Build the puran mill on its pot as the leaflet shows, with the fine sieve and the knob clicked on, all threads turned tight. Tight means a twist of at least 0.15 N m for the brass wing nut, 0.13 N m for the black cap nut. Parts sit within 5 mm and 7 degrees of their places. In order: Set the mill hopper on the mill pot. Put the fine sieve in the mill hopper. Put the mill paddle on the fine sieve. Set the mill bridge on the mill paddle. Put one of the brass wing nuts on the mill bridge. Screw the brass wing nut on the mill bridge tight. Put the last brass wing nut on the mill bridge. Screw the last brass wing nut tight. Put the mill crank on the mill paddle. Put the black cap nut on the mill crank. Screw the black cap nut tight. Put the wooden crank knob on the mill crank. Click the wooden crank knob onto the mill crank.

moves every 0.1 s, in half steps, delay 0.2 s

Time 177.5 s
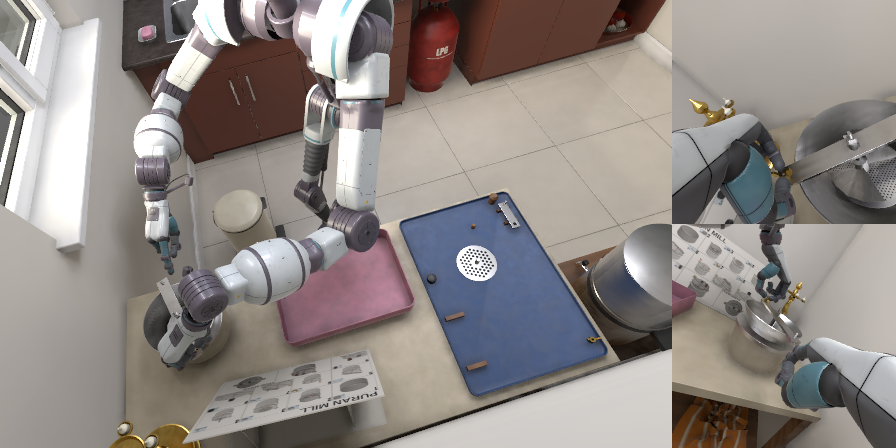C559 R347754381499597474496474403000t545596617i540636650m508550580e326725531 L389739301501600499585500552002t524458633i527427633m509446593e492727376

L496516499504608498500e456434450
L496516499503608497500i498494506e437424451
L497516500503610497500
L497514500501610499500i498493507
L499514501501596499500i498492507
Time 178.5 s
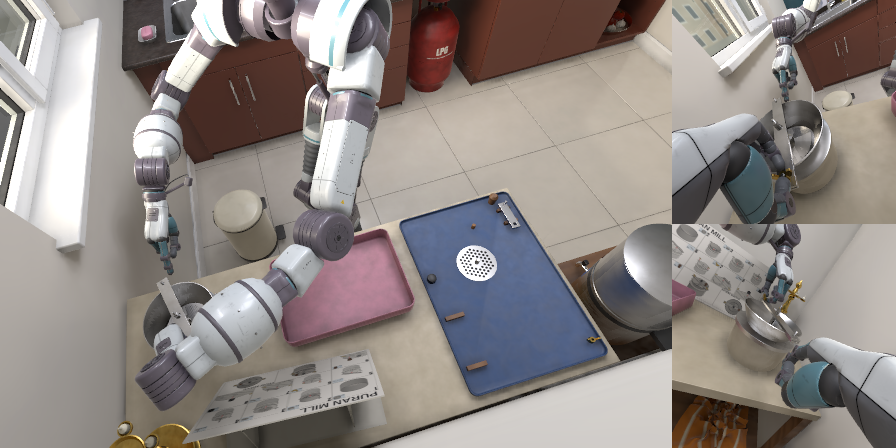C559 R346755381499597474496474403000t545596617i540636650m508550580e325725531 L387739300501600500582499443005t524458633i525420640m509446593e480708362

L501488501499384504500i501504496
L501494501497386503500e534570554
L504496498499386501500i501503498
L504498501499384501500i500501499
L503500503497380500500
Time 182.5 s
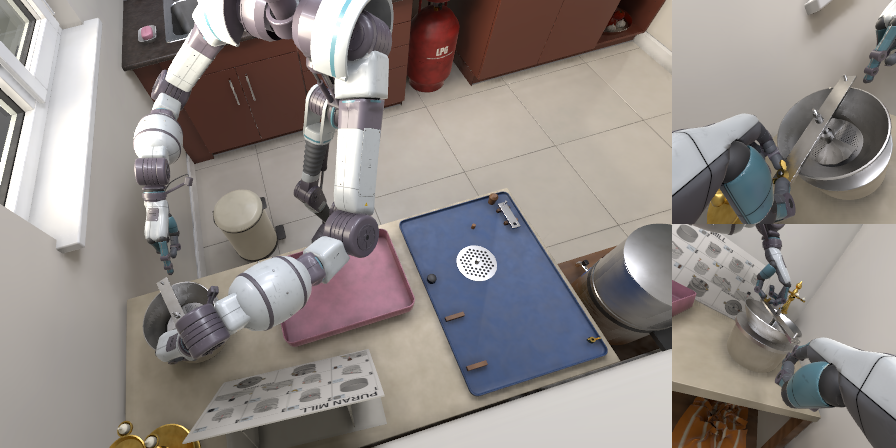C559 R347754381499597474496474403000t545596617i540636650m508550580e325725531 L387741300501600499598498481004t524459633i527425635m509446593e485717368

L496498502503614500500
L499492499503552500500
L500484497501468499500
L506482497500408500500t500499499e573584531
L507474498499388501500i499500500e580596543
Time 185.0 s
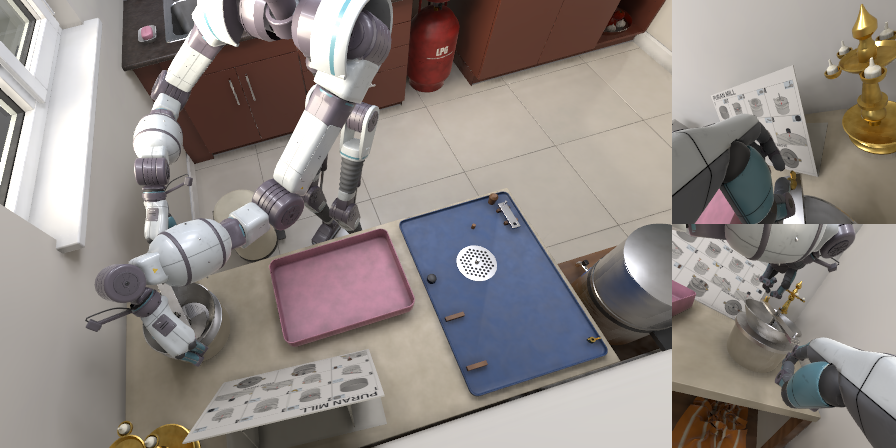C559 R346754381499597474496474404000t545596617i540636650m508550580e325725531 L388735302500600500419500559003t524459633i527425635m509446593e436723398

hold
hold
L497498500
hold
hold
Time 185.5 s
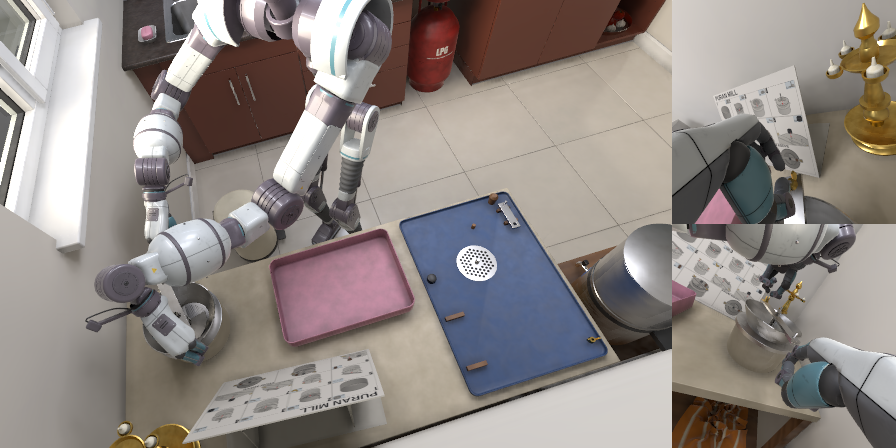C559 R347754381499597474496474403000t545596617i540636650m508550580e325725531 L389735302500600500419500559003t524459633i527425635m509446593e436723398

hold
hold
L502512507
L503524511
L503530511e517518505
L502524504500506500500e530516492
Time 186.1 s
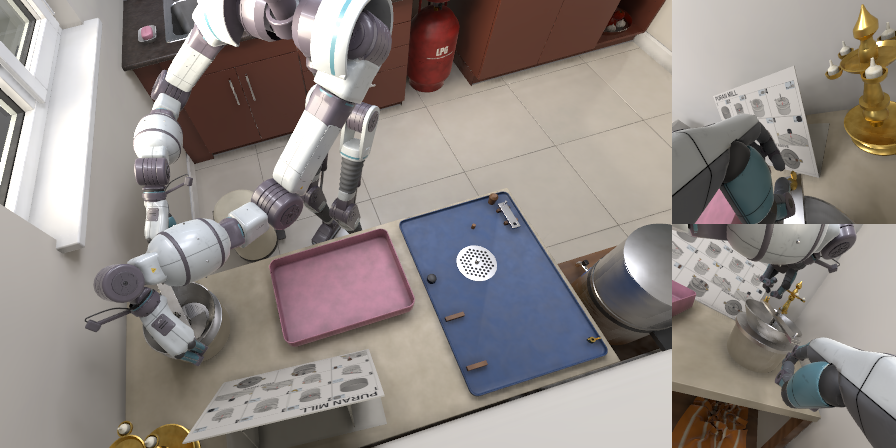C559 R347754381499597474496474403000t545596617i540636650m508550580e325725531 L389737303500600500419500559003t524459633i527425635m509446593e437724399

L503514494500538500500e574528469
L501508490501576501500e605542465
L503504489503600500500e618550472
L501502490501610501500e611544482
L501500493501584501500t500499500
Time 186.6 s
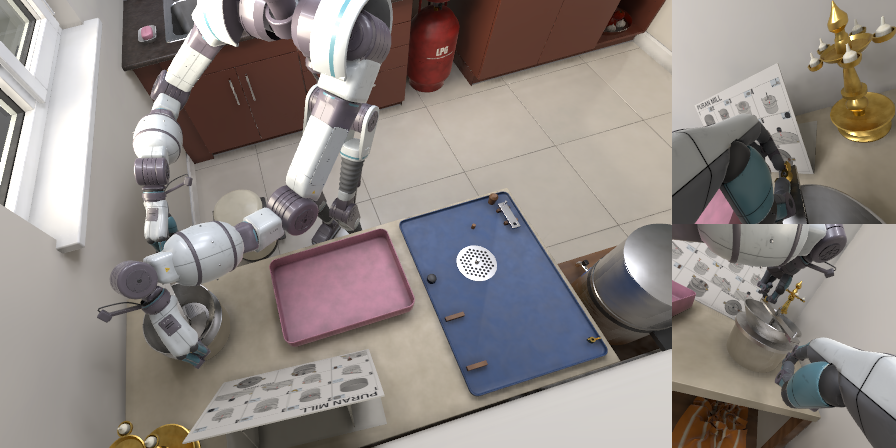C559 R347754380499597474496474403000t545596617i540636650m508550580e325725531 L388740302501600500444501583004t524459633i527425635m509446593e455732394

L501498496500542503500t500498500
hold
hold
Lt499498500
Lt500495498i501504498m500500499
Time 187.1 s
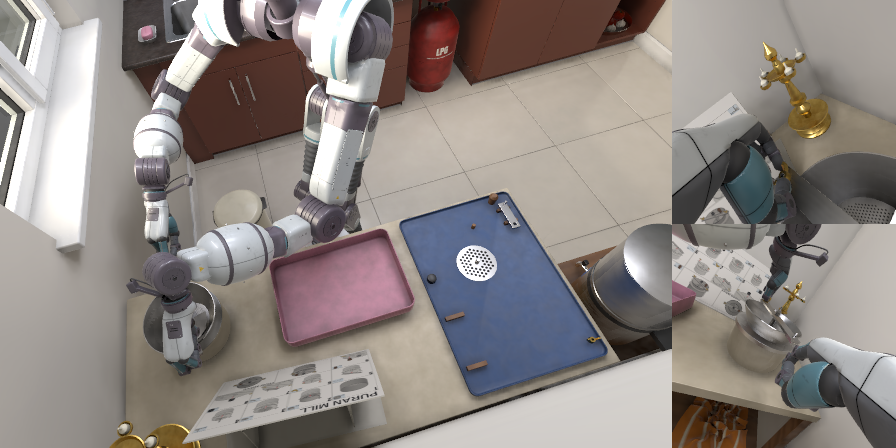C559 R347754381499597474496474403000t545596617i540636650m508550580e325725531 L389740301501600500487500599004t525459634i527425635m509446593e466735393

L501502499t501490496i502509496m500500496e508498491
L500506497t502485492i503513493e515496487
Lt501488494i501511495m500500496
L501504499500510500500t502487493i501512494m500500496e521498487
L500504497500540500500t503485492i502513493m500500496e552502478
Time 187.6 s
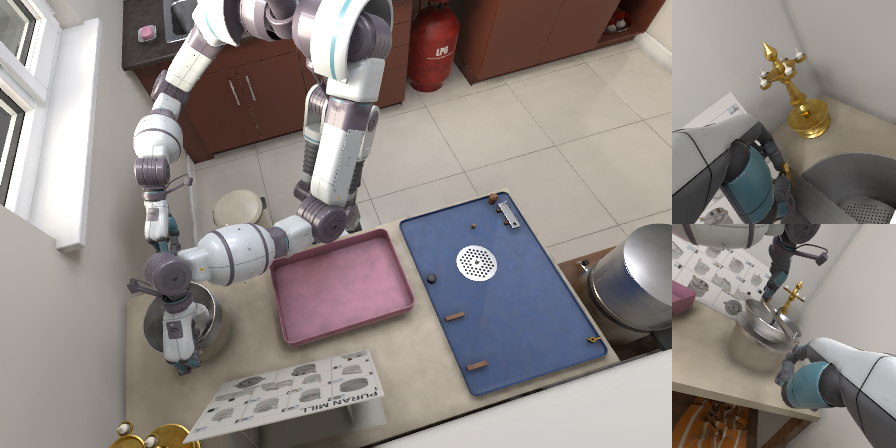C559 R347754381499597474496474403000t545596617i540636650m508550580e325725531 L389740301500600500487500599000t524457633i528427634m509446589e467735391

L501506496501570499500m500500496
L501506496503590500500m500500496
L500506494503602500500m500500496
L498506496501598501500
L500508497501582501500m500499497
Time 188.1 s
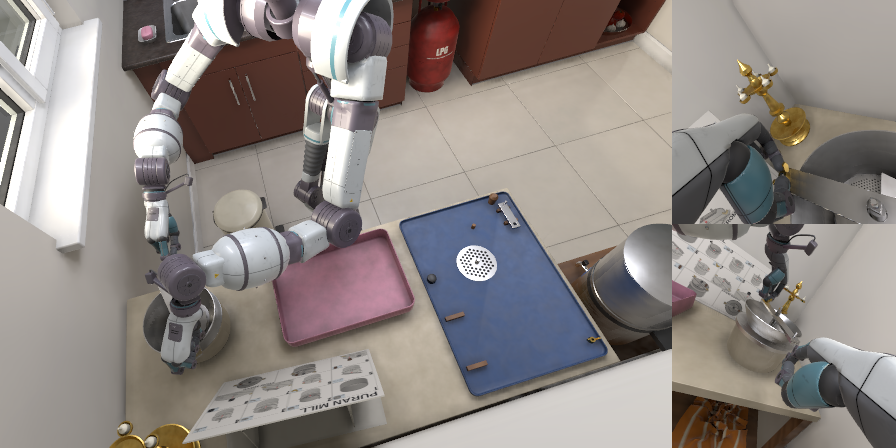C559 R347754381499597474496474404000t545596617i540636650m508550580e325725531 L388740300501600500536500593000t525457633i527427634m509446583e483734384

L499508499501568501500
L499508499501564501500
L499508499503564500500
L499508499503564500500
L499508499503548500500
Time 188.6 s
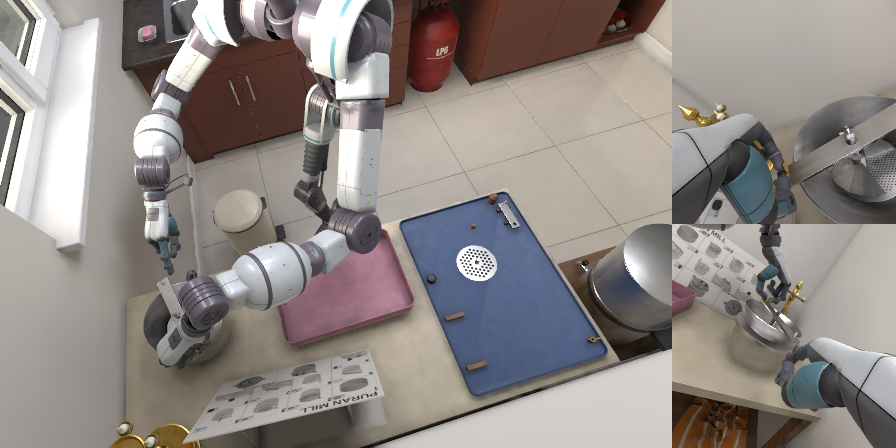C559 R347754381499597474496474403000t545596617i540636650m508550580e325725531 L388740300500600499586500551001t527457633i527427634m509445579e492728376

L500508500501526501500
hold
hold
Lt498485492m500499499
Lt499493497i501507497
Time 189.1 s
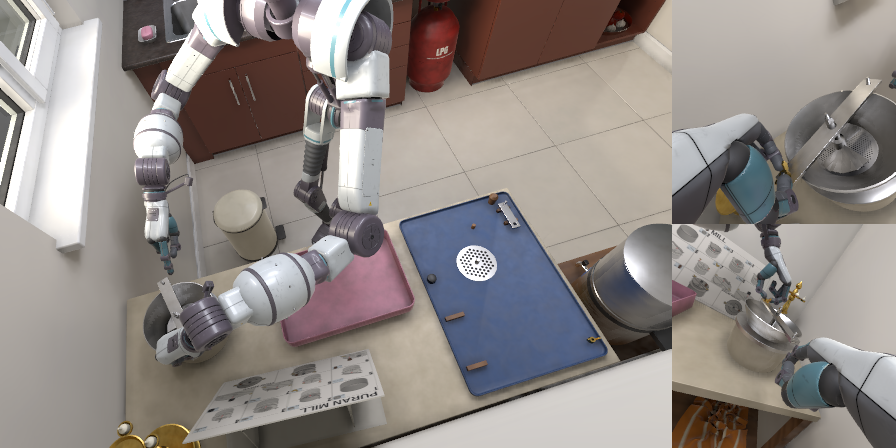C559 R347754381499597474496474403000t545596617i540636650m508550580e325725531 L388740299499600500596501527001t528457633i527426634m509444579e492724373

Lt500501500i500501500m500501500
Li500499500m500501501
Lt500501500
Lt500501500i500499500
Lt500502500i500498500
Lt500505500i500496500
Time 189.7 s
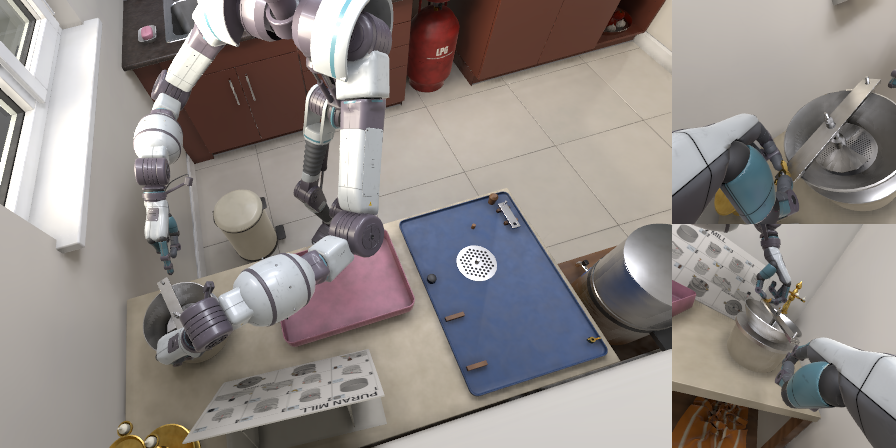C559 R347754381499597474496474403000t545596617i540636650m508550580e325725531 L388741300500600500596500526003t529458633i527425634m509445580e492724373

Li500496500
L499500501t500503500i500497500
Lt498501500m500501504
L500492500t497500501m500500507
L500480500t497500501m500500507
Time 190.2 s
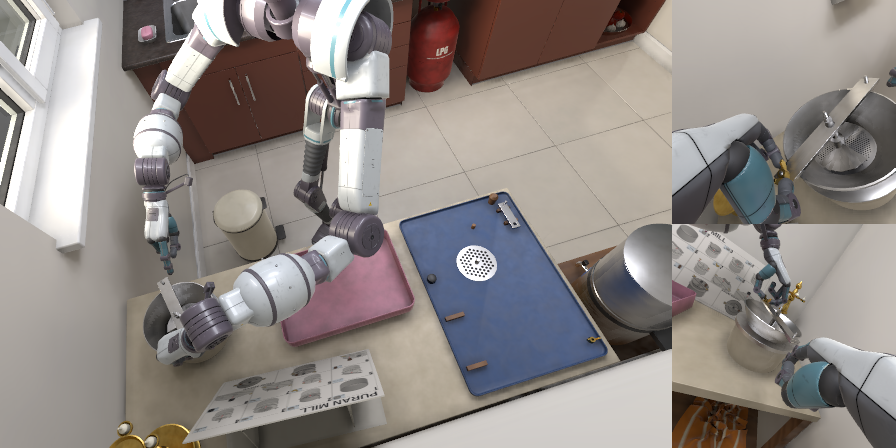C559 R347754381499597474496474403000t545596617i540636650m508550580e325725531 L388741300500600500597500526010t529463633i527421634m509445580e492724373

L500462500i499500501m500500508
L500446500t498500500m500500506
L500444500m500500505
L500454500
L500476500
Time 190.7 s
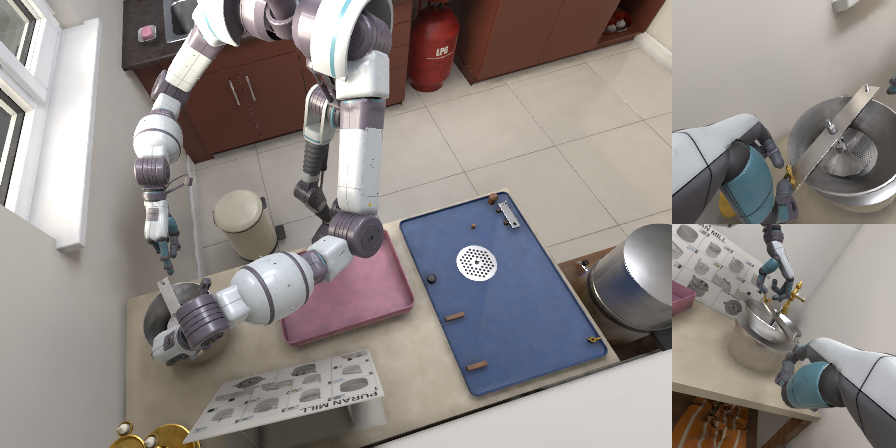C559 R347754381499597474496474404000t545596617i540636650m508550580e325725531 L388731300500600500597501526010t524463633i526420635m509446592e491721370

hold
hold
hold
L500500500
hold
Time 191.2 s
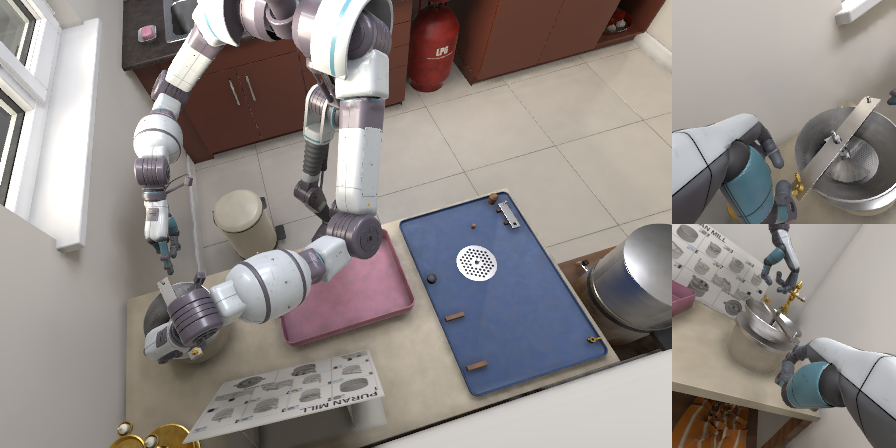C559 R347754381499597474496474403000t545596617i540636650m508550580e325725531 L388728300500600500597500526010t524463633i526420635m509446593e491720369

L503500500
L503502500
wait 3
L516502501500498500500t500503500i500498500
L535502501t500506500i499495500
L567504503501494499500t500509501i499492500
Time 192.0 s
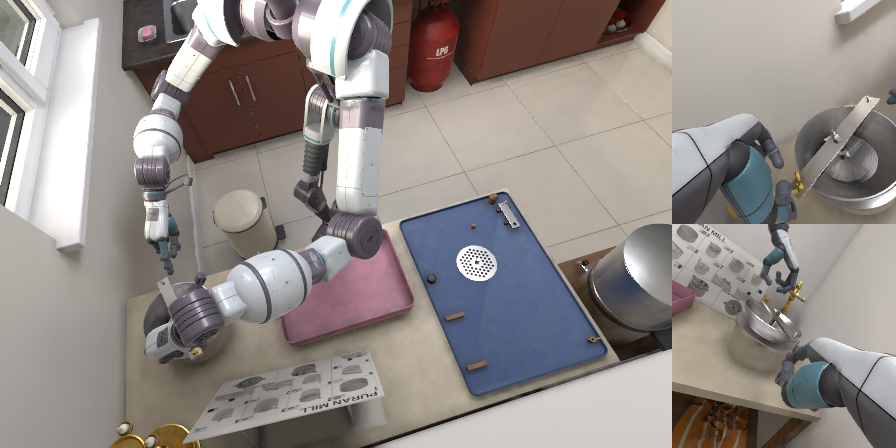C559 R347754381499597474496474403000t545596617i540636650m508550580e325725531 L389728300500600500596500526010t524463633i526420635m509446593e492720369

L589502505501488499500t500511501i499490500
L608502506501482499500t499511505i498489504
L613496506500478497500t497511510i497489510
L618492504501476496500t496510514i497491514
L616492506503476497500t499508513i499495513
